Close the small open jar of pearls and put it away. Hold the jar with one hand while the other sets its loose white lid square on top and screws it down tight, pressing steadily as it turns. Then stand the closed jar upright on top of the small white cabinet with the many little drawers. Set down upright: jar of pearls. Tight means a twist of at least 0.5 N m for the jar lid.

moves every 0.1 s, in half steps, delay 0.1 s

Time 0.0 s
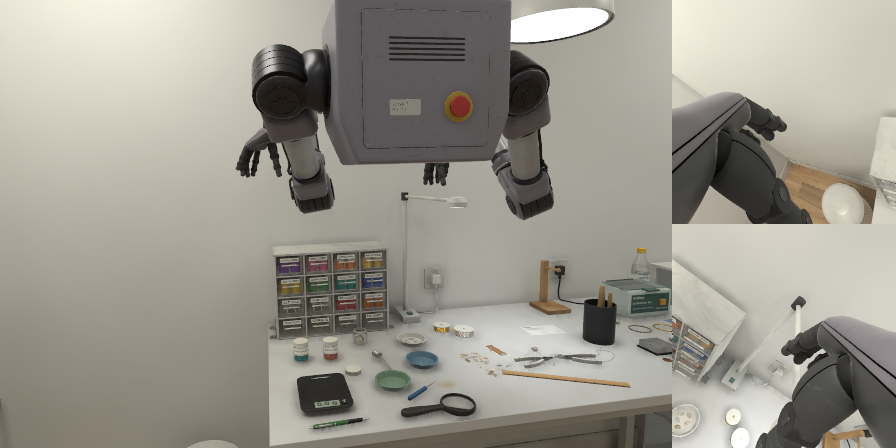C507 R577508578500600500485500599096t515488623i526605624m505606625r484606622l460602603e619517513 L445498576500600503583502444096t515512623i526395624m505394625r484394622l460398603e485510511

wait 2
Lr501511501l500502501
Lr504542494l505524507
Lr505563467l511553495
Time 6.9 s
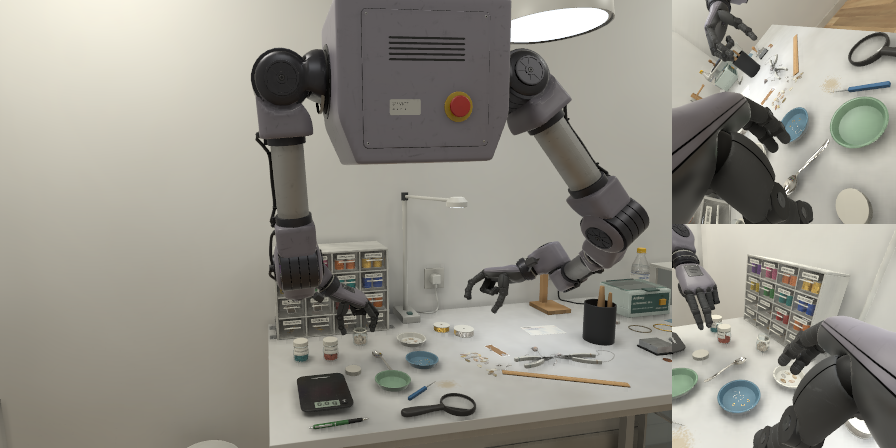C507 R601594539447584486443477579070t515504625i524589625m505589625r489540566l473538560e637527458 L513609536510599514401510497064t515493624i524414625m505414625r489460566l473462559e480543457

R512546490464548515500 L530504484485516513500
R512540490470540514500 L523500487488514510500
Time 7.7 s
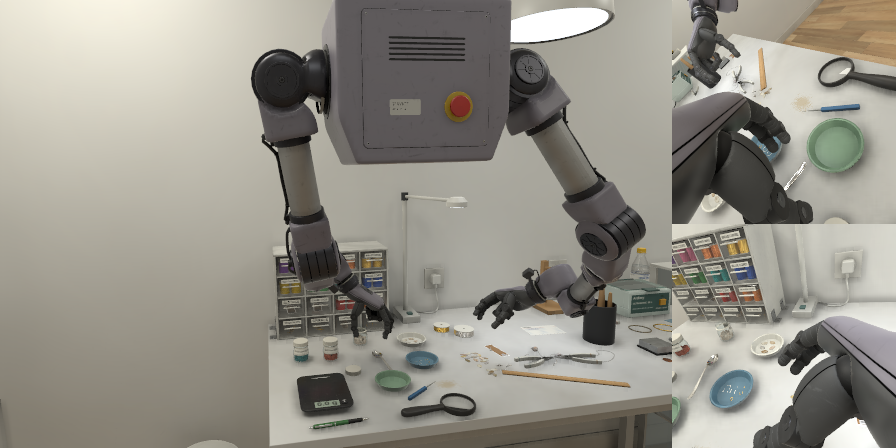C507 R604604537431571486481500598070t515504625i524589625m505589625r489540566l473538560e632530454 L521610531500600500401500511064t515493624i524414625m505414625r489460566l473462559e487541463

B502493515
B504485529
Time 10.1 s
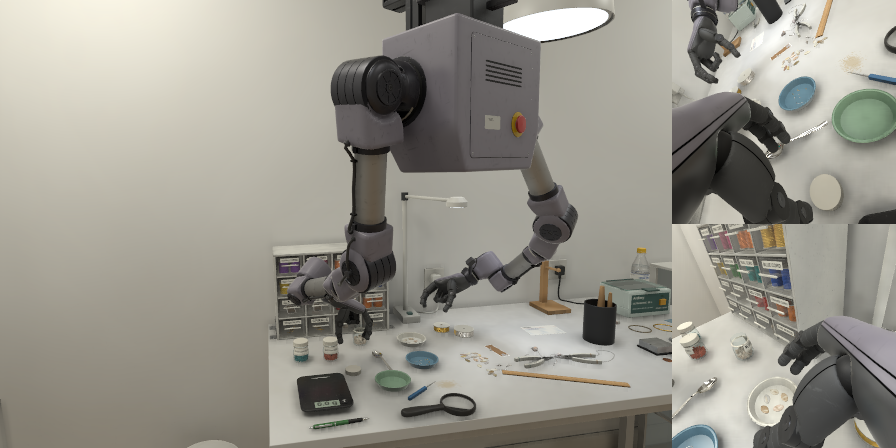C507 R578610583447571454435500576070t515504625i524589625m505589625r489540566l473538560e643535526 L509616537500600500408500460064t515493624i524414625m505414625r489460566l473462559e514545461

R500524500e502524500 L500524500e500526500
hold
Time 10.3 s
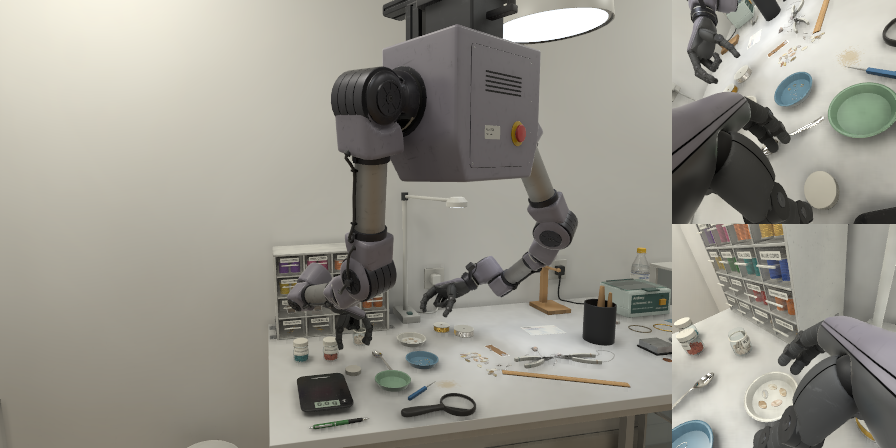C507 R578614584447571454435500576070t515504625i524589625m505589625r489540566l473538560e644539526 L509619537500600500408500460064t515493624i524414625m505414625r489460566l473462559e514550461

hold
hold
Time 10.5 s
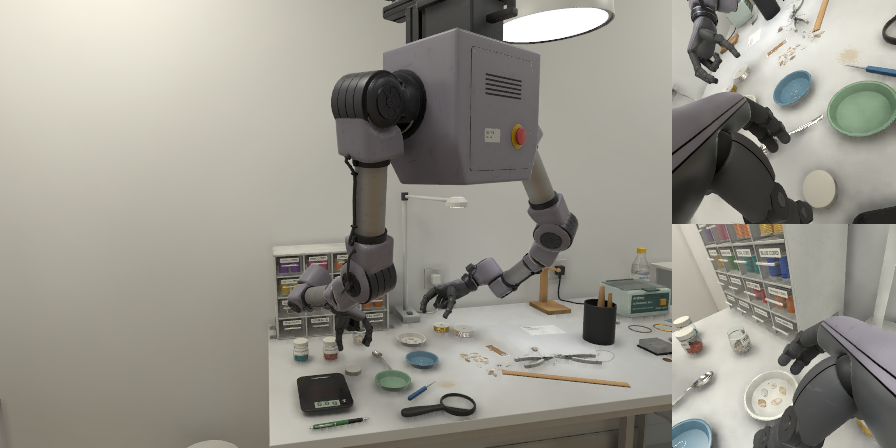C507 R578614583447571454435500576070t515504625i524589625m505589625r489540566l473538560e644540526 L509620537500600500408500460064t515493624i524414625m505414625r489460566l473462559e514551461

hold
R485506503503510507500
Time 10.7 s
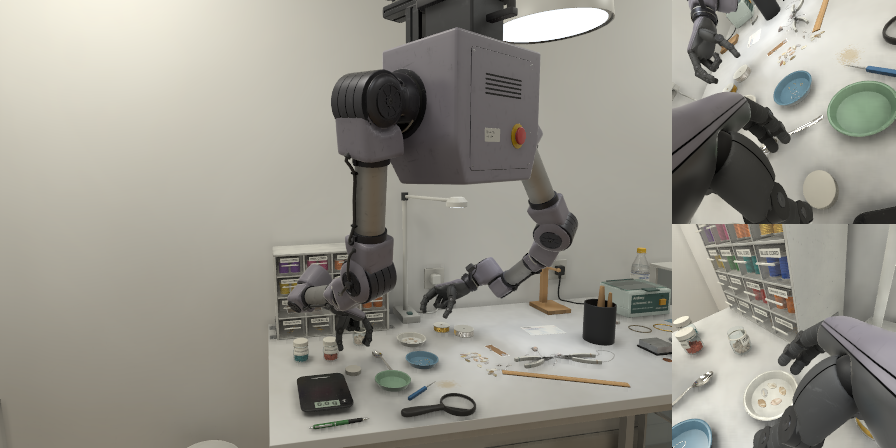C507 R578614584447571454435500576070t515504625i524589625m505589625r489540566l473538560e644540526 L509620537500600500408500460064t515493624i524414625m505414625r489460566l473462559e514551461

R464510507503520515500
R431512500505534524500
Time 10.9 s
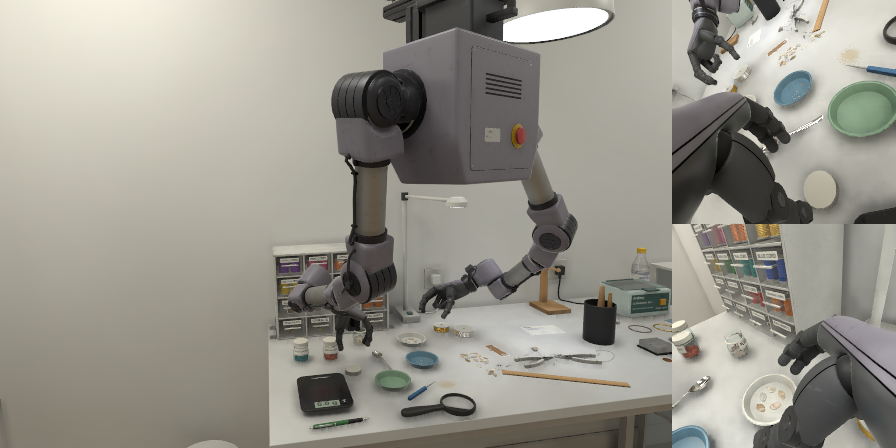C507 R576615584442570457438497579070t515504625i524589625m505589625r489540566l473538560e643541526 L509620538500600500408500460064t515493624i524414625m505414625r489460566l473462559e514551461

R405510494508546528500
R394508490505554526500
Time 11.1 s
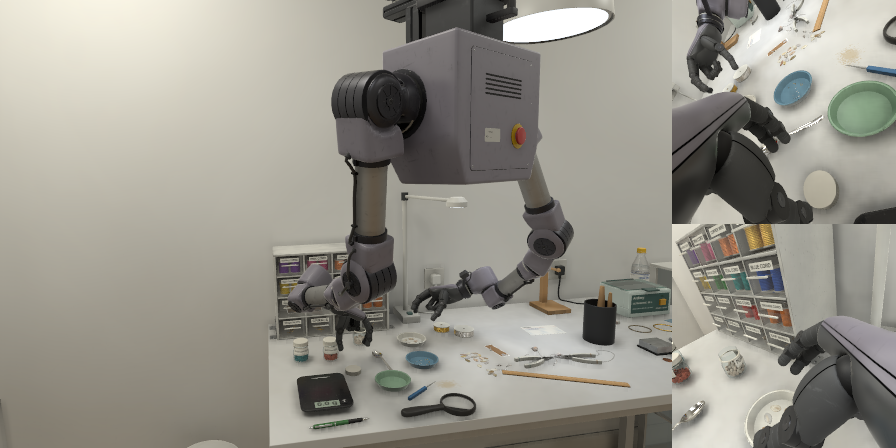C507 R567616585431564467450490586070t515504625i524589625m505589625r489540566l473538560e638544521 L509620538500600500408500460064t515493624i524414625m505414625r489460566l473462559e514551461

R389506491499558522500
R388510497494556517500
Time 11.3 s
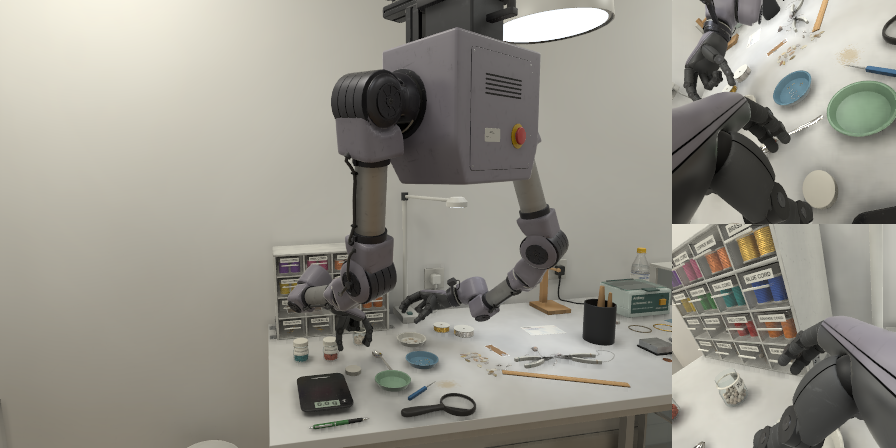C507 R555616584420558483469486594070t515504625i524589625m505589625r489540566l473538560e630549513 L509620537500600500408500460064t515493624i524414625m505414625r489460566l473462559e514551461

R391516504489548512500
R411516506488534508500
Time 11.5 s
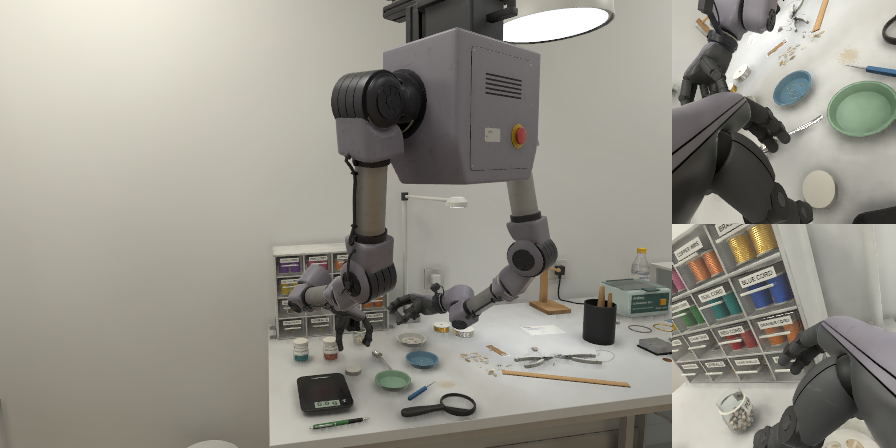C507 R543617585415552497489487599070t515504625i524589625m505589625r489540566l473538560e618552505 L509620537500600500408500460064t515493624i524414625m505414625r489460566l473462559e514551461

R435514507489520504500
R469508504494508501500
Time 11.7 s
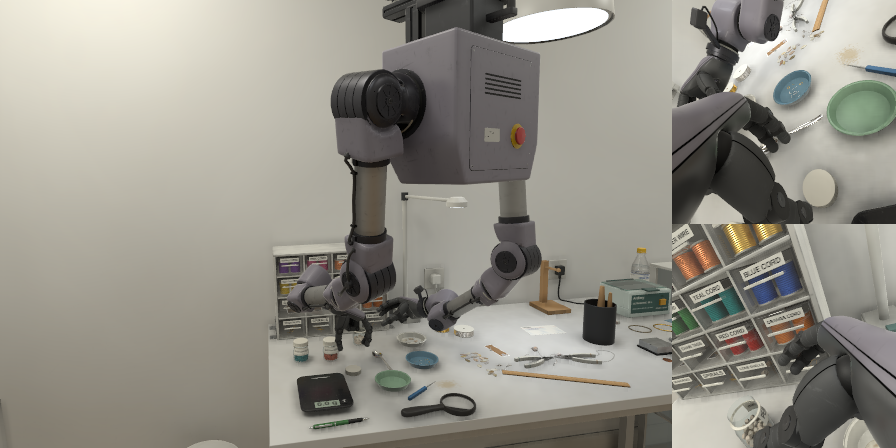C507 R534619586413550504500491600070t515504625i524589625m505589625r489540566l473538560e607553502 L508620537500600500408500460064t515493624i524414625m505414625r489460566l473462559e514551461

hold
hold
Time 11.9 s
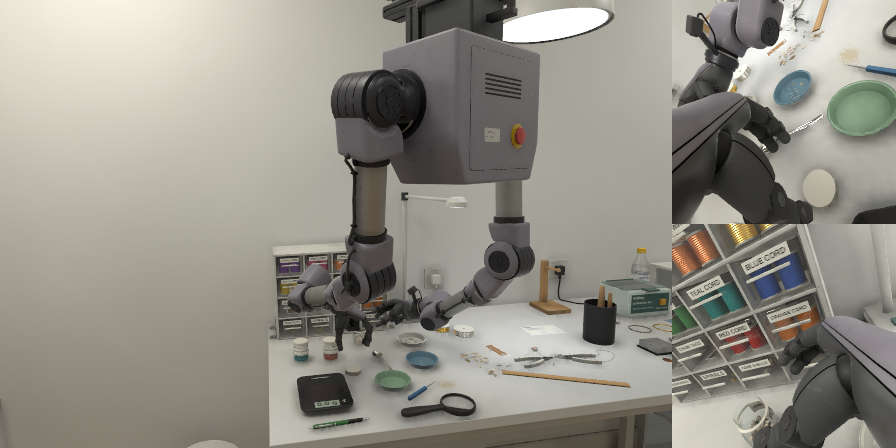C507 R532620586413550505502493600070t515504625i524589625m505589625r489540566l473538560e603553502 L508620537500600500408500460064t515493624i524414625m505414625r489460566l473462559e514551461

hold
R486512499i500497500m500498500 L498516500t500498500i500503500m500502500
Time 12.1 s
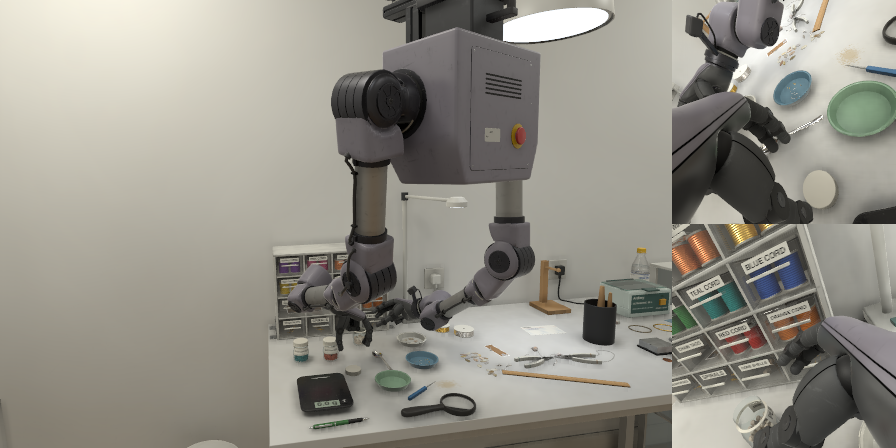C507 R532620586414550505502493600070t515504625i524589625m505589625r489540566l473538560e603553502 L509620537500600500408500460064t515493624i524414625m505414625r489460566l473462559e514551461

R472524496t500504500i500496500m500496500 L496532499t500497500i500502500m500501500
R454536494 L496548499t500488499i500506500m500505499r500500498l500500499
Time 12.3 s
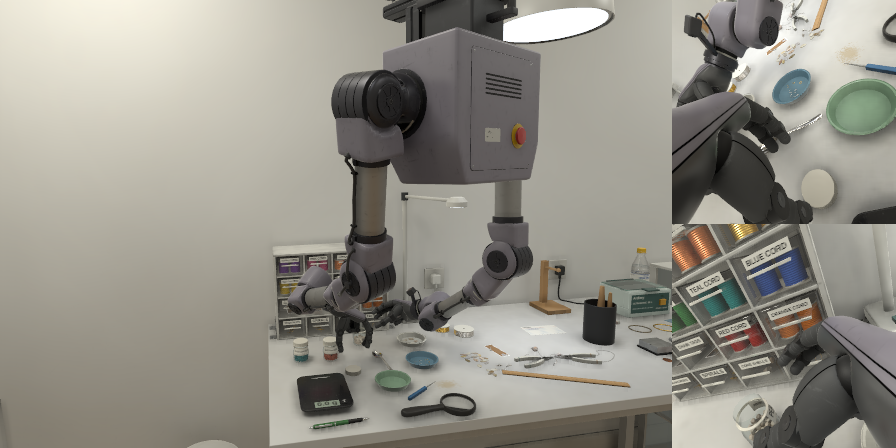C507 R530621586414550505502493600069t515504625i524587625m505588625r489540566l473538560e602553502 L509622537500600500408500460062t515492624i524415625m505415625r489460566l473462559e514551461

R450542496 L498554502t500498500i500502500m500502500r500501500l500501500
R453542500t500502500i500497500m500498500r500500499 L500552500t500492500i500505500m500505500r500500499l500500499
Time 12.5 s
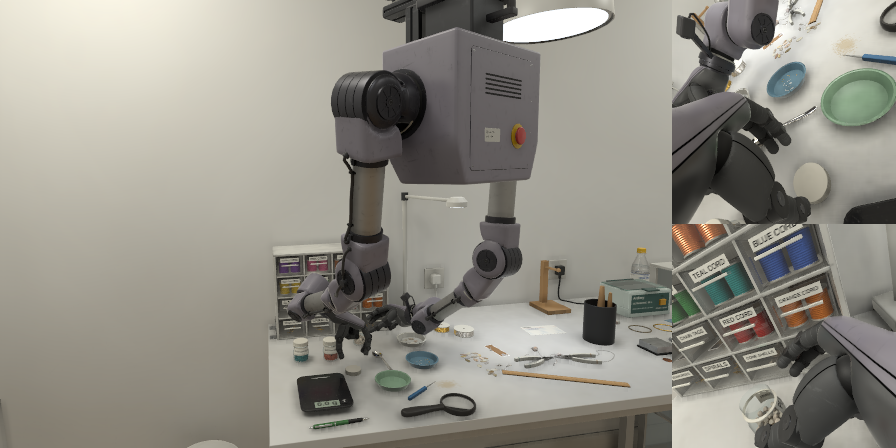C507 R525626585413550505502493600063t515507625i524585625m505586625r489540566l473538560e597554504 L508628537500600499408500460053t515486624i524418625m505417625r489460565l473462559e511550463

R461536502t500509499i499494500m500495499r500500498l500500498 L498544500t500500501i500502500m500501500r500500501l500500501
R471528500t500501500i500497500m500497500r500500499l500500499 L500534500t500496500i500505500m500504500
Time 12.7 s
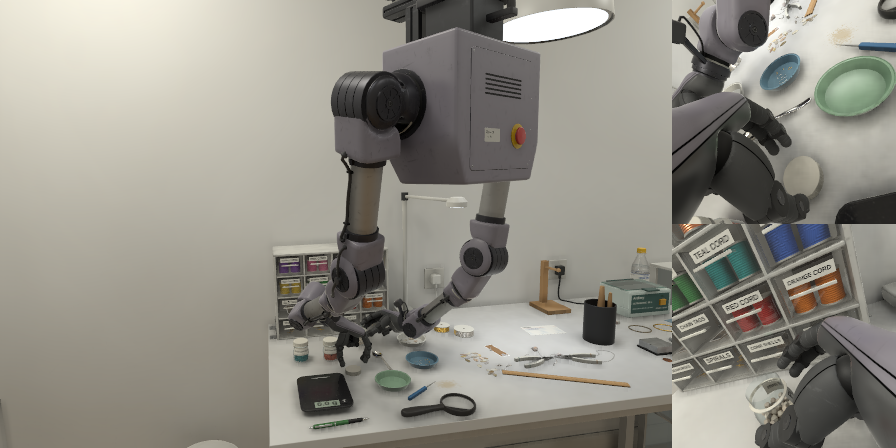C507 R520630586413550505502493600061t515509625i524584625m505585625r489540566l473538560e590553509 L508633537500600499408500460050t515484624i524420625m505419625r489460565l473462559e509550465

R478522499t500503500i500496500m500495500r500500501l500500501 L500524498t500497500i500505500m500505500
Rt500504500i500495500m500496500r500500501l500500501 L500514498t500496500
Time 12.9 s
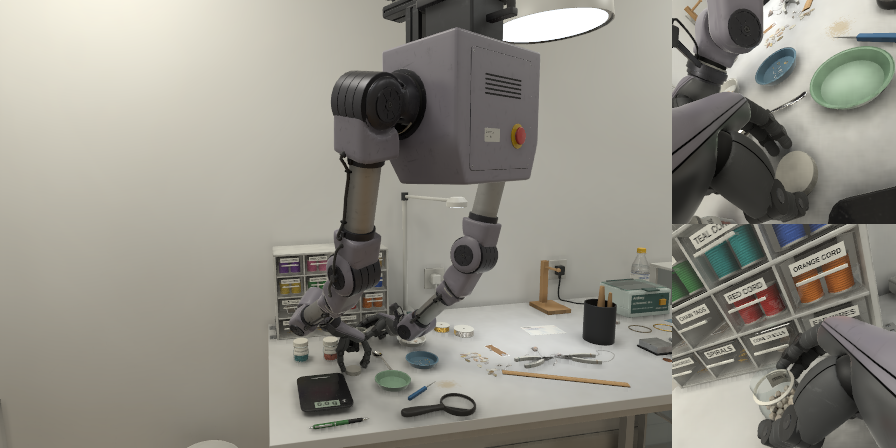C507 R517633585413550505502493600055t515512624i524581625m505582625r489540565l473538559e585552513 L508636537500600500408500460047t515483624i523422625m505420625r489460566l473462560e507549466

Rt500504500m500495500 L500504500t500496500i500504500m500505500
R502502498t500504500i500495500m500495500 Lt500501500i500499500m500505500
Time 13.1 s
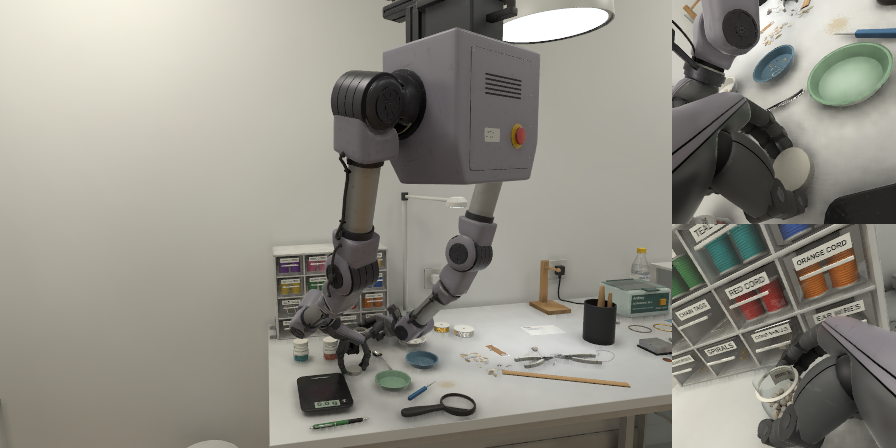C507 R516633586413550505502493600049t515514624i523578625m505579625r489540566l473538560e583552515 L508637537500600500408500460042t515481624i523424625m505424625r489460566l473462560e506549467

Rt500504500i500495500m500495500 Li500499500m500505500
Rt500504500m500495500 Lm500505500
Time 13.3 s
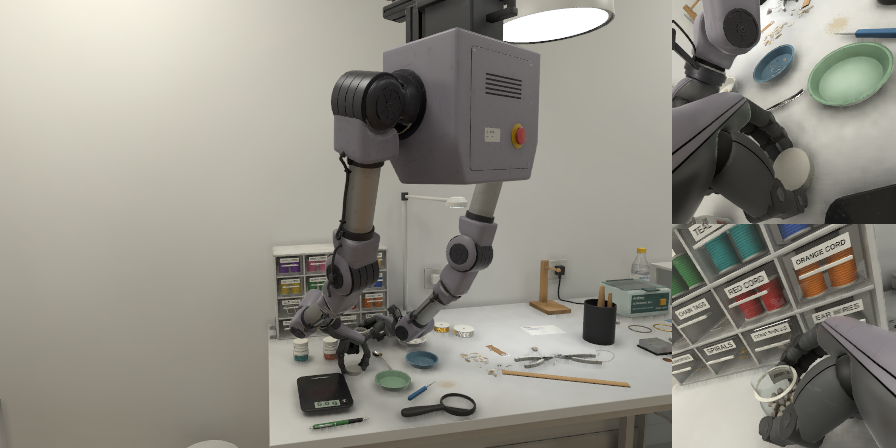C507 R516634585414550505502493600044t515516624i523575625m505576625r489540566l473538560e583552515 L508637537500600500408500460042t515482624i523424625m505427625r489460566l473462560e506549467

Rt500499500i500496500m500501500 Lt500492499i500504500m500502499l500500499
Rt500507499m500497499 Lt501478496i499510499m500506498r500500498l500500497
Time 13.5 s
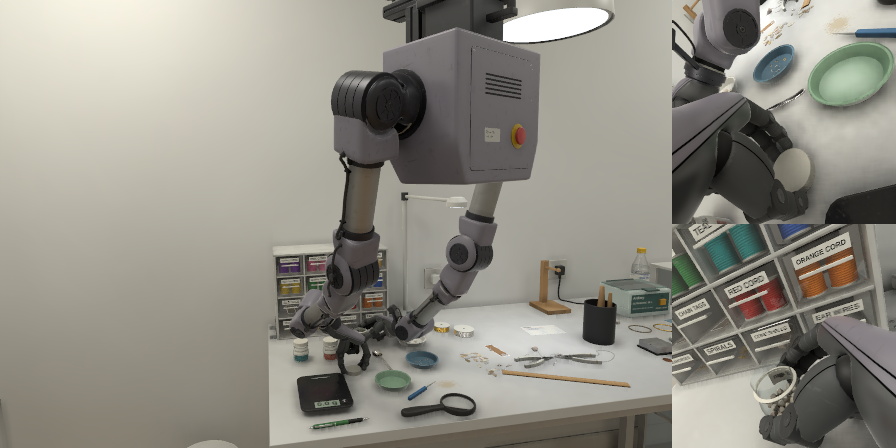C507 R516633585414550505502493600043t515516625i523573625m505574625r489540566l473538560e583552515 L508637537500600500408500460042t515483624i523424625m505429625r489460566l473462560e506549467

R500500500t501521495i499492498m500491497r500500497l500500498 Lt503467490i499516497m500512495r500500497
Rt503533490i499486496m500485495 Lt503467489i499516496m500515494l500500497
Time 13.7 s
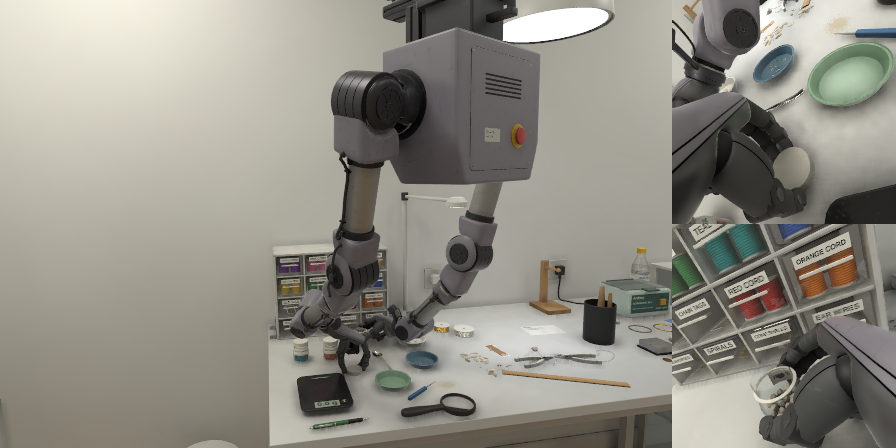C507 R516633585414550505502493600042t515517624i523572625m505574625r489540566l473538559e583552515 L508637537500600500408500460038t515479624i523425625m505428625r489460565l473462558e506549467

R500496500t503534490i499484496m500484495r500500497l500500497 L500498500t504467489i498519495m500517494r500500497l500500498
R506482499t503534490i499483496m500483495r500500497 L498488500500498500500r500500497l500500498
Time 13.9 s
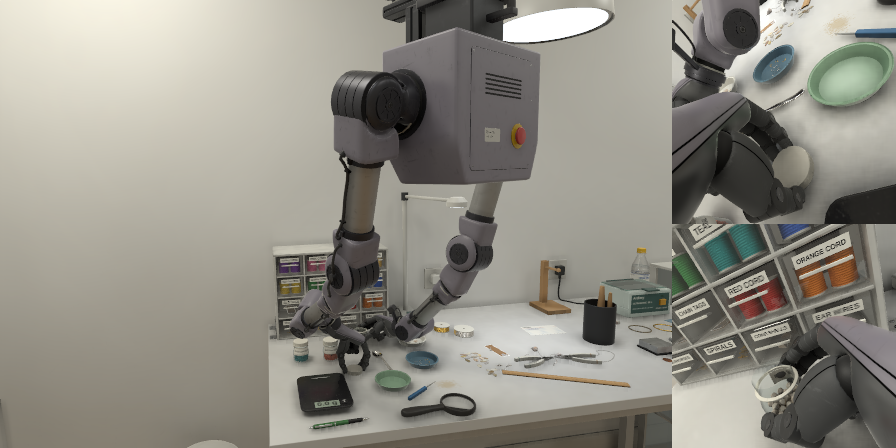C507 R516633585414550505502493600039t515519624i523572625m505574625r489540563l473538558e583552515 L508637537500600500408500460036t514478624i523425625m505428625r489460563l473462556e506549467

R511466496m500482495l500500498 L498474500l500500498
R514456483500496500500t504535489i499482495m500481494r500500497l500500498 L497464495500496500500r500500497l500500498
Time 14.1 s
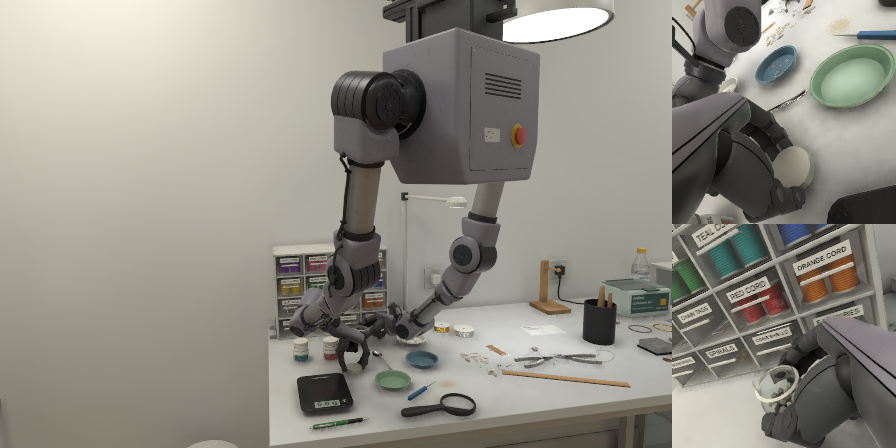C507 R517631585414550505502493600039t514519624i523572625m505574625r489540562l473538556e585552513 L508635537500600500409500459036t514478624i523426625m505429625r489460561l473462555e507549466

R507452465500490500500r500501497l500500498 L491456494500494500500
R497458436500482502500 L482448490500492500500r500499497l500499498
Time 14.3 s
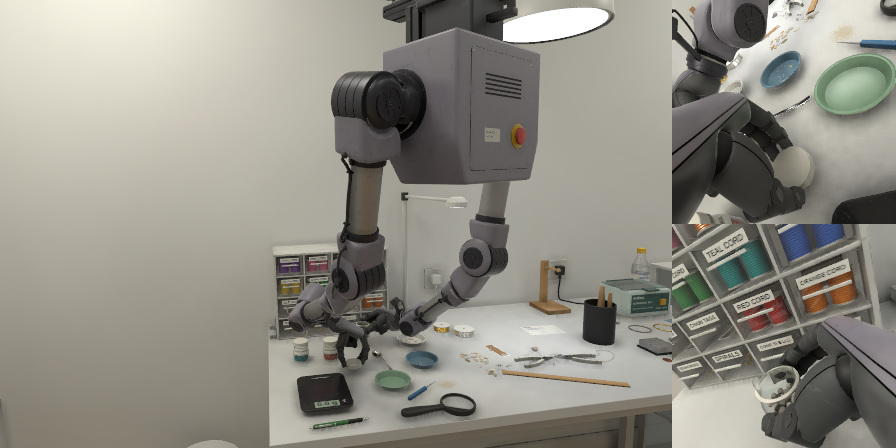C507 R518626583414550503500493600038t514519624i523571625m505574625r489540560l473538555e589553507 L507631537500600500409500458036t514478624i523426625m505429625r489460559l473462554e509550464

R490468412500474502500m500481494r500501497l500501498 L474440486500490500500
R485470395502466502500 L472432478500484500500
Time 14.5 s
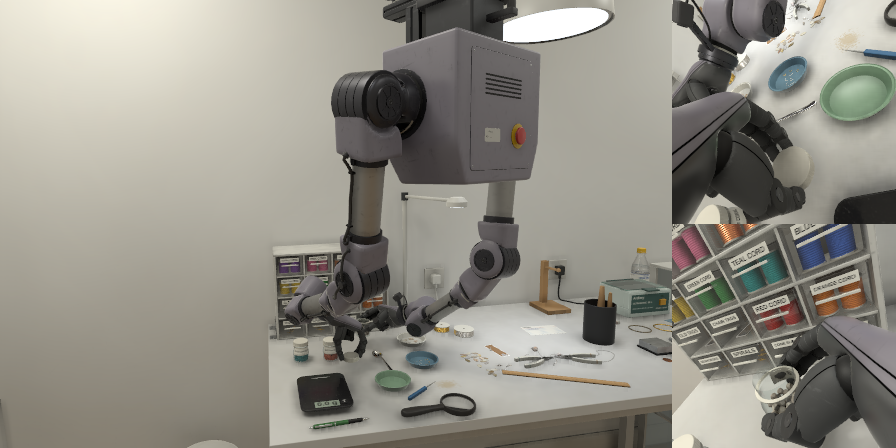C507 R518622575414551497493494600038t514519624i523571625m505574625r488541558l473538554e594553501 L505625536500600500411500455036t514478624i523426625m505429625r488459558l473462553e511551460

R482466384502460502500 L473424472500476500500r500499499l500499499
R472468382500452502500t504536488i499482495r500501499l500501498 L480416467498468500500
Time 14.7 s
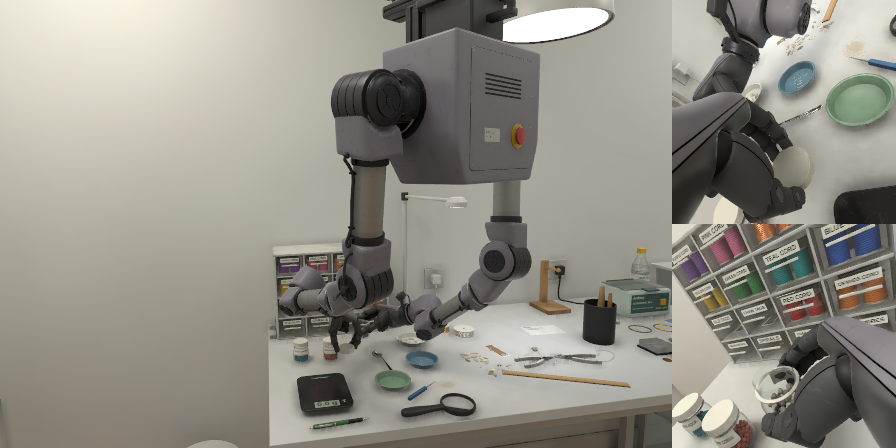C507 R516619564415551487480493598038t514519624i523571625m505573625r488541557l473538553e598553495 L502618533500600501414500449036t514478624i523426625m505429625r488459557l473461552e512552456

R459472383498444502500 L486408468498462500500
R447480393498438502500 L491410476500458500500
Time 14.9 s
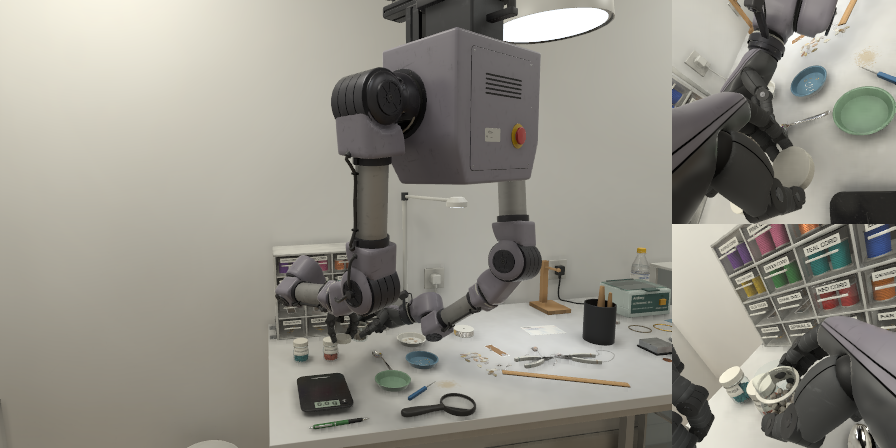C507 R513615550419551472463493593038t514519624i523571625m505573625r488542556l473539552e601552490 L500608529500600500421500439036t514478624i523426625m505429625r488458556l472461552e514553449

R439488401500438502500 L493422484500458498500
R444492419500444502500 L499456496500464498500
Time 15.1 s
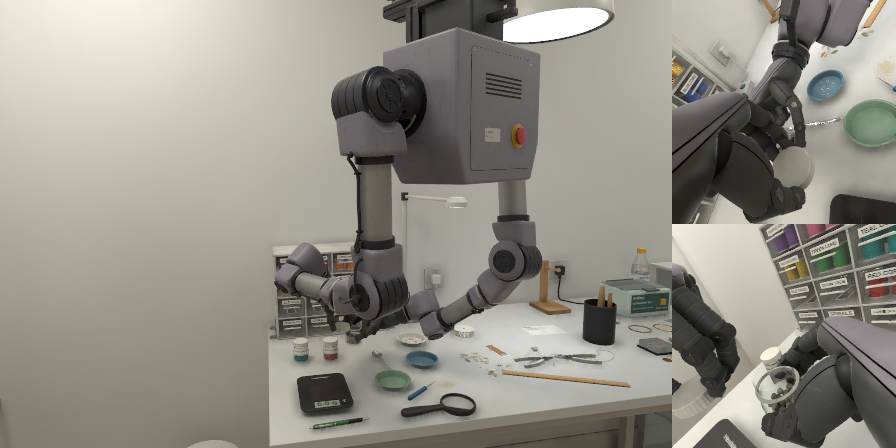C507 R508614539427551455444493583038t514519624i523571625m505573625r488542556l472539551e601552490 L499599527499600500431500427036t514478624i523426625m505429625r488458556l472460552e517554443

R455494441498458502500 L503490505498474500500
R477496473498476502500
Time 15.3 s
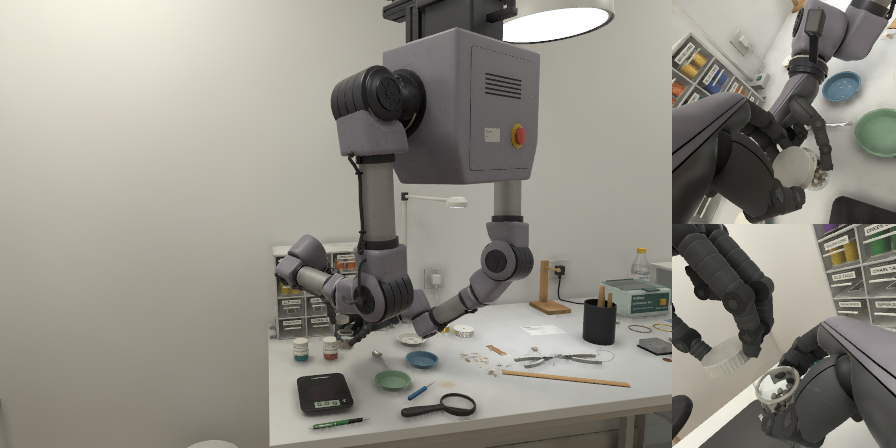C507 R502613530436551442430493571038t514519624i523571625m505574625r488542556l472539551e598552492 L499595527500600500441500419036t514478624i523426625m505429625r488458556l472460552e519554440

R492498490 L503502503500496500500
hold
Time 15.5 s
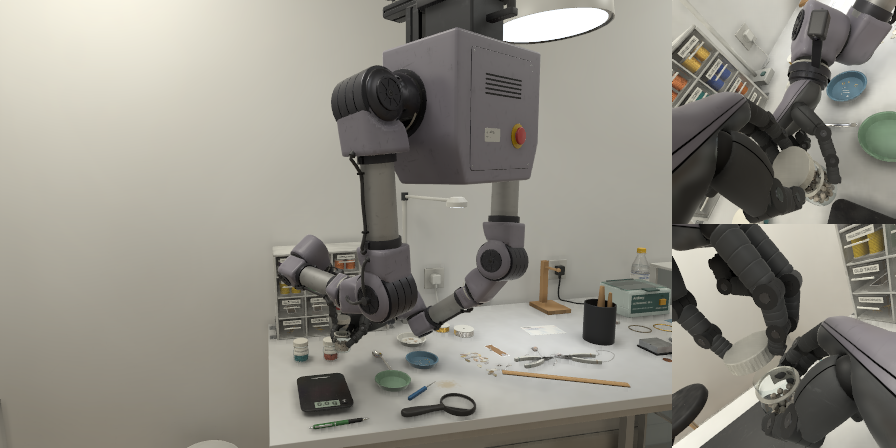C507 R500612528440550438425493566038t514519624i523571625m505574625r488542556l472539551e596552494 L500596527500600500443500418036t514478624i523426625m505429625r488458556l472460552e520553440

hold
hold
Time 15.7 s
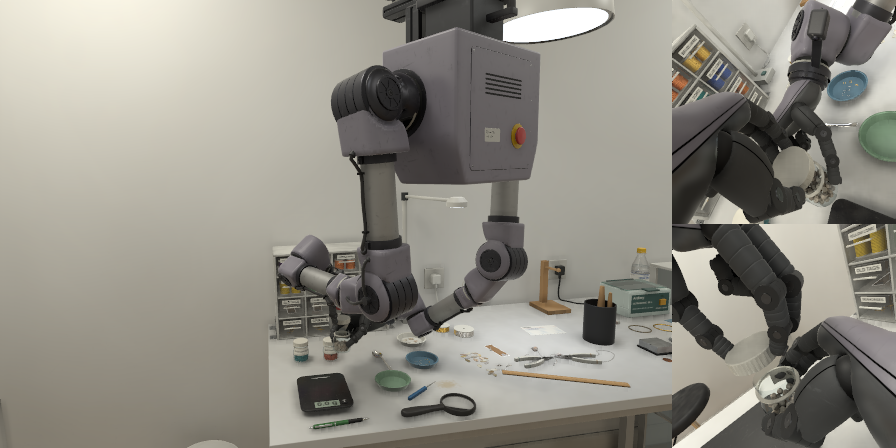C507 R500612527440550437425493566038t514519624i523571625m505574625r488542556l472539551e595552494 L500596527500600500444500417036t514478624i523426625m505429625r488458556l472460552e521553440

hold
hold
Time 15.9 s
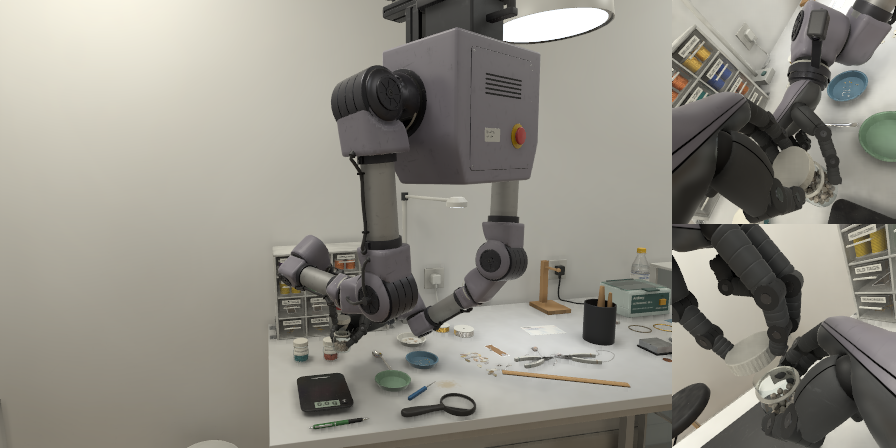C507 R500612527440550437425493566038t514519624i523571625m505574625r488542556l472539551e595552494 L500596527500600500444500417036t514478624i523426625m505429625r488458556l472460552e521553440

R497498497505500495500 L495508503500500498500
R495498495510500490500 L491514504499500496500
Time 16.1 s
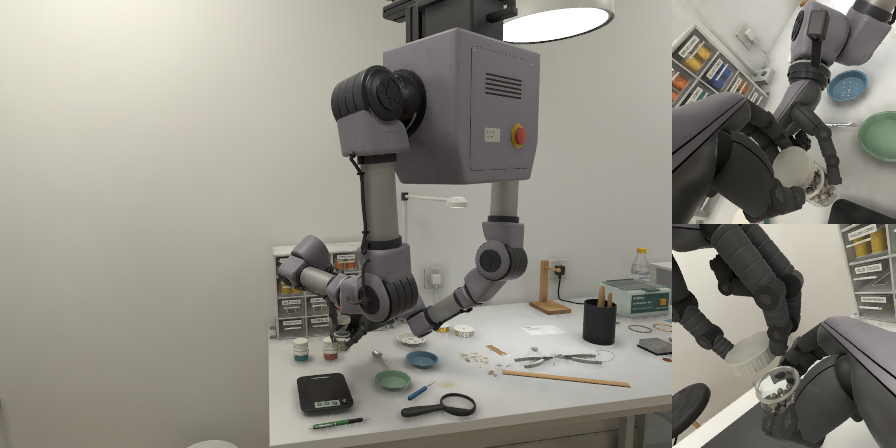C507 R500613527440550437425493566038t514519624i523571625m505574625r488542556l472539551e595552494 L500596527500600500444500417036t514478624i523426625m505429625r488458556l472460552e521553440

R495498495509500494500 L492520500499500496500
L498524500
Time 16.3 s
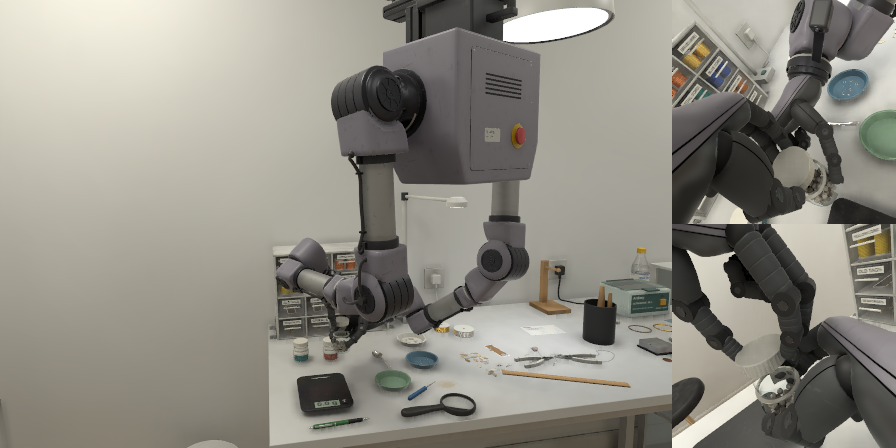C507 R500613527442555440425493566038t514519624i523571625m505574625r488542556l472539551e596552493 L499598528502600499444501417036t514478624i523426625m505429625r488458556l472460552e519554440

L502524500
L502520500t505470491i499516497m500514496r500499499l500499499
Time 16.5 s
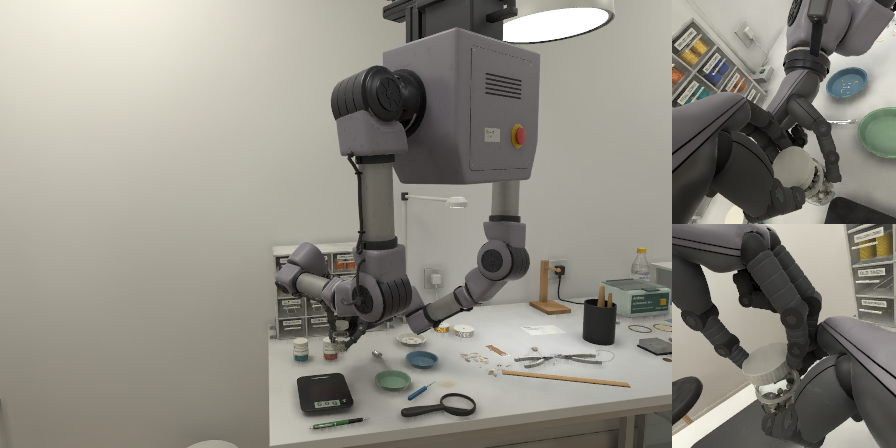C507 R500613527442556440425493566038t514519624i523571625m505574625r488542556l472539551e596552492 L499600528503600500444501417036t514478624i523426625m505429625r488458556l472460552e518554440

R498496502500500500500 L500518500t505468489i499517496m500514495
L498518500t505466489i498518496m500515495
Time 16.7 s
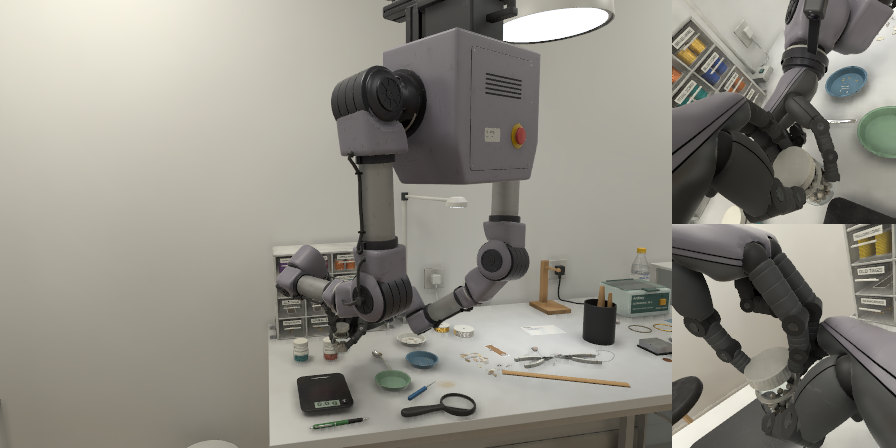C507 R500613527442555440425493566038t514519624i523571625m505574625r488542556l472539551e596552493 L499602528503600500444501417036t515479624i523426625m505429625r488457556l472460551e518554440

L500514500
R500496500502498500500 L500512500498502502500
